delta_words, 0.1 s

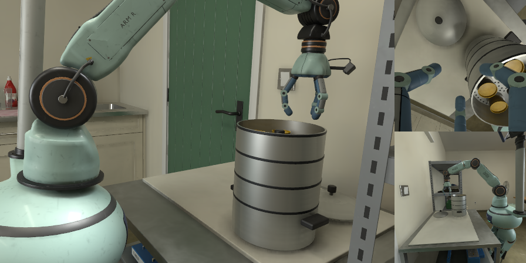R 291 96 797, -1 100 0, -74 -1 -67, 67, tips 0 -41 147, 36 21 147, -36 21 147. Base. Camera 394, 1 19 98, 100 -3 0

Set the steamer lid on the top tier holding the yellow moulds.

R right 29 down 41 away 10 tipright 1t500499500i500500500m500500500 B500500500
